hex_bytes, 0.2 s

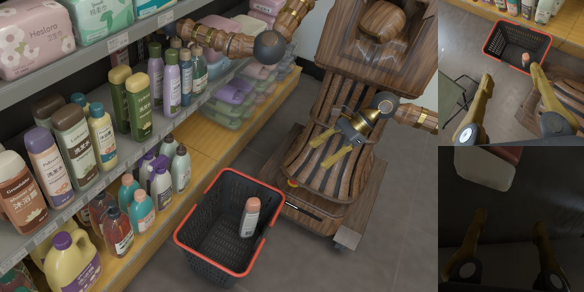R -307 466 996, -98 14 14, -13 7 -99, 87. L 351 659 687, -61 79 -11, -18 1 98, 71. Camera 1182, 6 69 72, 100 -9 0

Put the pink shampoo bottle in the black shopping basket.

8267A17F88588308152198008008008008008004AC
